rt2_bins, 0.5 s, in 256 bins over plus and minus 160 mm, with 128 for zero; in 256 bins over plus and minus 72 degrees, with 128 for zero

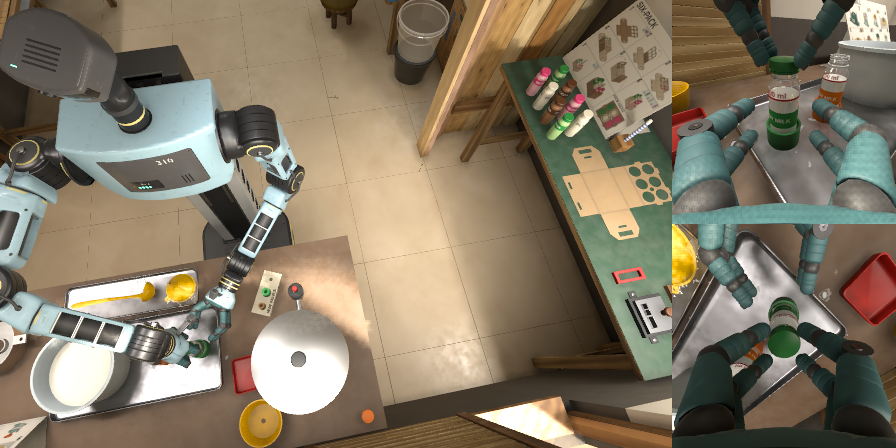R 476 -75 139, 0 0 -100, 74 67 0, 25, tips 19 -20 131, 19 20 131, -19 20 131, -19 -20 131. L 432 -43 78, 79 -60 -12, -60 -80 1, 54, tips 19 35 131, 19 -36 131, -19 -36 131, -19 35 131. Base. Camera 592 319 1192, -35 7 -93, 19 98 0

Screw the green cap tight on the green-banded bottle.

0 128 128 123 128 128 128 255 128 130 128 128 123 128 128 127 127 128 129 127 153 109 124 128 128 128 172 128 122 128 128 133 128 128 133 128 128 123 128 128 128 128
